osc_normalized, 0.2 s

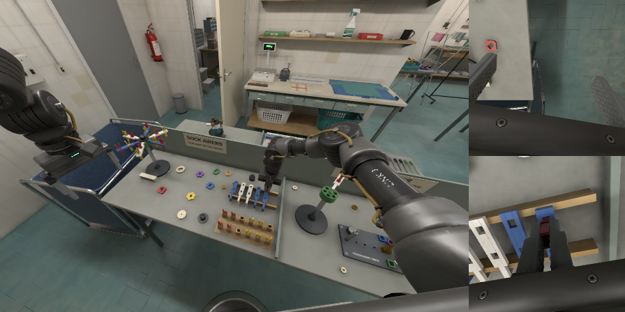R 598 -231 929, 0 0 -100, -39 -92 0, 8. L 449 353 1270, 0 0 -100, -81 59 0, 110. Base. Camera 132 -8 1624, 72 -7 -69, -10 -99 0

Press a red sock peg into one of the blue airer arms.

[0.000, 0.000, -0.034, 0.000, 0.000, 0.000, 1.00, 0.000, 0.000, 0.000, 0.000, 0.000, 0.000, -1.00, 0.000, 0.000, 0.000]
